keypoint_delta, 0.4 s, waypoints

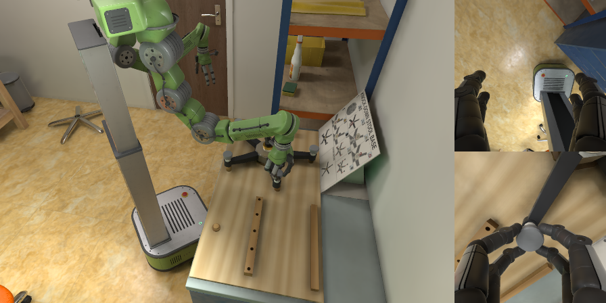R 185 877 778, 0 100 0, 82 0 58, 22, tips 19 -19 145, 18 19 145, -18 15 145, -18 -15 145. L -144 849 1493, 0 100 0, 48 0 -88, 126, tips 18 74 147, 18 -74 147, -18 -74 147, -18 74 147. Base. Camera 991, -1 70 72, 100 2 0

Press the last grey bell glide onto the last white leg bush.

R499511500513500508488500490t498521490i503467482m503479491r503523489 L500500500i500500500m500500500 B500500500
